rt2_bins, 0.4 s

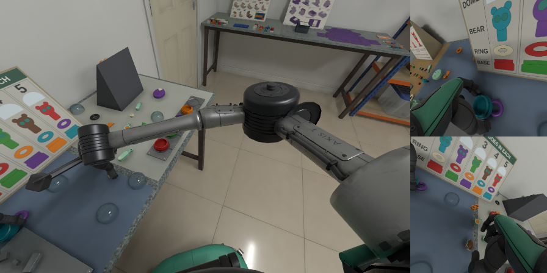R 433 198 60, 0 0 -100, 82 57 1, 29, tips 16 16 107, 16 77 107, 6 44 74, -10 40 66, -22 39 59. L 330 445 25, 9 -15 -98, 22 -96 17, 66, tips 15 -6 125, 23 -87 126, 6 -87 125, -10 -40 66, -21 -39 59. Base. Head -14 42. Camera 136 -20 490, 63 -18 -76, -24 -97 3

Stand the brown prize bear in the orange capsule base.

0 128 128 128 128 128 128 179 128 128 128 128 128 128 128 128 128 128 128 128 128 128 128 128 128 128 128 127 128 94 128 124 128 128 131 128 128 132 128 128 128 128 128 128 128 128 128 128 128 128
